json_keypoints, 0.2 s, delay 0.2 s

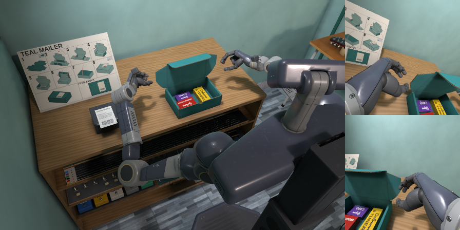R 607 -182 996, 38 63 -67, 91 -14 38, 25, tips 15 27 124, 24 67 125, 6 67 125, -10 40 66, -21 39 59. L 656 209 999, 18 -85 -50, -98 -21 0, 24, tips 15 -27 124, 24 -66 125, 6 -66 125, -10 -40 66, -21 -39 60. Base. Camera -267 511 1839, 60 -28 -75, -41 -91 1
{"right": {"points": [561.7, -257.7, 1077.4, 586.4, -178.4, 987.9, 627.9, -185.0, 1005.1], "thumb": [15.4, 26.6, 124.4], "index": [24.1, 67.1, 125.3], "middle": [6.5, 67.0, 125.2], "ring": [-10.0, 40.3, 66.1], "little": [-21.5, 38.6, 59.3]}, "left": {"points": [633.9, 310.2, 1058.5, 634.0, 203.9, 998.5, 677.5, 213.2, 998.6], "thumb": [15.0, -26.9, 123.9], "index": [23.9, -66.5, 125.1], "middle": [6.1, -66.3, 125.1], "ring": [-9.8, -39.8, 66.2], "little": [-20.9, -39.3, 59.9]}, "base": [0.0, 0.0, 0.000]}

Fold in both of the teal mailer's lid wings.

{"right": {"points": [636.2, -308.7, 1057.9, 635.5, -204.3, 994.6, 679.4, -212.7, 996.1], "thumb": [15.3, 26.7, 124.4], "index": [24.1, 67.2, 125.4], "middle": [6.5, 66.9, 124.8], "ring": [-10.1, 40.4, 65.9], "little": [-20.8, 38.7, 58.6]}, "left": {"points": [634.1, 310.4, 1058.3, 634.0, 204.0, 998.3, 677.8, 213.4, 998.4], "thumb": [15.1, -26.7, 124.0], "index": [23.9, -66.6, 125.1], "middle": [6.1, -66.4, 125.2], "ring": [-9.9, -40.3, 66.0], "little": [-20.6, -39.3, 60.1]}, "base": [0.0, 0.1, 0.000]}
